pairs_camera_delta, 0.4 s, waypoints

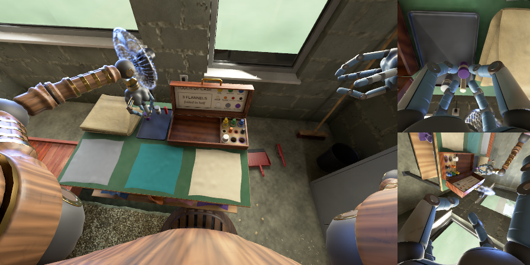R 539 -191 577, -80 11 60, -28 -94 -20, 40, tips 0 -30 179, 146 0 157, 0 30 179, -146 0 157. L -323 -128 918, 1 54 84, -76 55 -34, 43, tips 0 31 179, 31 0 179, 0 -31 179, -31 0 179. Camera 1630, 0 -53 -85

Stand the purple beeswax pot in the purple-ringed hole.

R: position x=+0 y=+0 z=+0 grip=-1 index index_x=+0 index_y=+0 index_z=+1 middle middle_x=+0 middle_y=+0 middle_z=+0 ring ring_x=+0 ring_y=+0 ring_z=+0 | L: position x=+0 y=+11 z=+19 rotation rx=+0.7 ry=+0.0 rz=+0.7 grip=+1 thumb thumb_x=+0 thumb_y=+0 thumb_z=+0 index index_x=+0 index_y=+0 index_z=+0 middle middle_x=+0 middle_y=+0 middle_z=+0 ring ring_x=+0 ring_y=+0 ring_z=+0
